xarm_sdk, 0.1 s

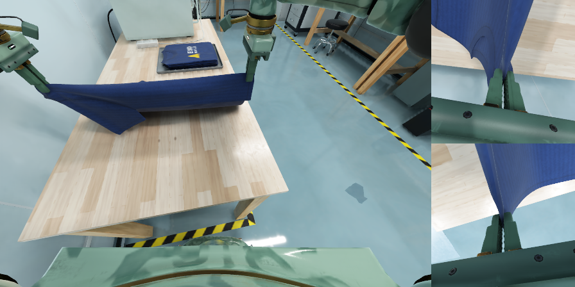R 610 -106 225, 0 1 -100, 100 9 0, 5. L 555 514 224, 0 0 -100, -100 -8 0, 5. Base. Head 0 56. Camera 171 1 483, 57 0 -82, 0 -100 0
right.set_servo_cartesian([610.5, -106.3, 225.2, 179.9, -0.5, 94.9])
right.set_gripper_position(40)
left.set_servo_cartesian([554.8, 514.5, 223.5, 179.8, 0.1, -85.4])
left.set_gripper_position(38)
base.move(0.0, 0.0, 0.0)
head.move(0.1, 55.5)

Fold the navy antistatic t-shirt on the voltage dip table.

right.set_servo_cartesian([618.6, -105.2, 245.2, 179.9, -0.4, 94.9])
right.set_gripper_position(53)
left.set_servo_cartesian([562.9, 514.7, 243.8, 179.8, 0.2, -85.4])
left.set_gripper_position(49)
base.move(0.0, 0.1, 0.0)
